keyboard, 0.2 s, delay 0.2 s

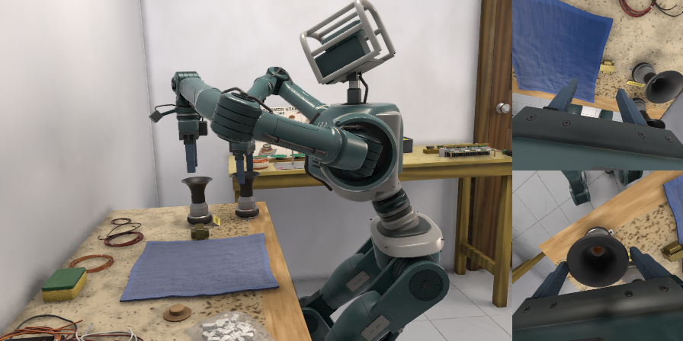R -45 286 1334, 0 100 0, -22 0 -98, 107. L -175 204 1109, 0 100 0, -8 0 100, 68. Base. Camera 422, -1 20 98, 100 4 0

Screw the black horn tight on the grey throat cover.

R> d1 r28
